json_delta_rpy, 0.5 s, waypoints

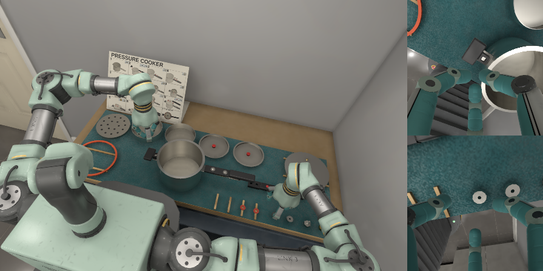R 355 -487 89, 0 0 -100, -67 -74 0, 56, tips 0 -43 147, 29 17 147, -27 16 147. L 444 61 226, -1 0 -100, 89 -46 -1, 13, tips 0 15 147, 12 -7 146, -12 -7 146. Base. Camera -120 -245 976, 64 10 -76, 24 -97 7

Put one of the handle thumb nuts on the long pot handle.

{"right": {"position": {"x": -1.0, "y": -4.4, "z": -14.0}, "rotation": {"roll": 0.1, "pitch": -0.4, "yaw": 0.7}, "grip": 0.22, "thumb": {"thumb_x": 0.0, "thumb_y": 12.6, "thumb_z": -0.2}, "index": {"index_x": -3.7, "index_y": -1.6, "index_z": 0.0}, "middle": {"middle_x": 0.9, "middle_y": -1.3, "middle_z": -0.3}}, "left": {"position": {"x": -0.1, "y": 0.4, "z": 0.1}, "thumb": {"thumb_x": 0.0, "thumb_y": -0.4, "thumb_z": 0.2}, "index": {"index_x": 0.3, "index_y": -0.3, "index_z": 0.2}, "middle": {"middle_x": -0.4, "middle_y": -0.1, "middle_z": 0.1}}, "base": {"forward": 0.0, "left": -0.1, "turn_left": 0.0}}
